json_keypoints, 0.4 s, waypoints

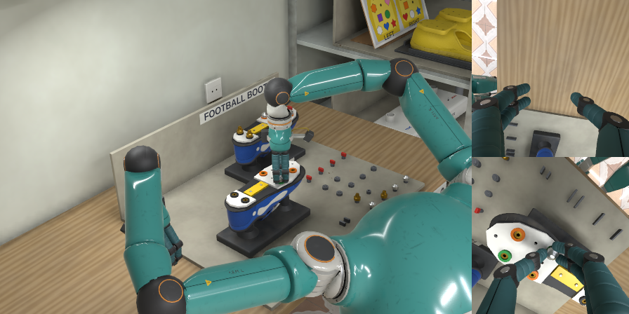R 474 48 170, 0 -1 -100, -83 56 -1, 8, tips 0 -13 146, 12 11 146, -12 15 146. L 349 457 177, 0 -1 -100, 91 41 0, 62, tips 0 40 145, 12 -39 146, -12 -39 147. Base. Camera -741 850 1076, 76 -42 -50, -51 -86 -5
{"right": {"points": [473.8, 48.7, 290.2, 485.7, 39.6, 170.3, 462.2, 55.6, 170.1], "thumb": [0.0, -12.8, 145.6], "index": [11.5, 10.6, 146.1], "middle": [-11.5, 14.9, 146.2]}, "left": {"points": [348.8, 458.6, 296.7, 386.9, 474.1, 176.7, 311.6, 440.7, 176.8], "thumb": [0.0, 40.4, 145.1], "index": [11.5, -39.1, 146.4], "middle": [-11.5, -38.9, 146.6]}, "base": [0.0, 0.0, 0.000]}

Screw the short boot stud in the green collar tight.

{"right": {"points": [470.8, 49.6, 291.2, 471.8, 39.0, 171.3, 469.0, 58.8, 171.2], "thumb": [0.0, -4.1, 142.2], "index": [11.5, 5.5, 144.5], "middle": [-11.5, 8.4, 143.8]}, "left": {"points": [348.8, 458.8, 296.9, 387.1, 474.4, 176.9, 311.4, 440.8, 177.0], "thumb": [0.0, 40.6, 145.1], "index": [11.5, -39.4, 146.4], "middle": [-11.5, -39.3, 146.6]}, "base": [0.2, -0.1, 0.000]}
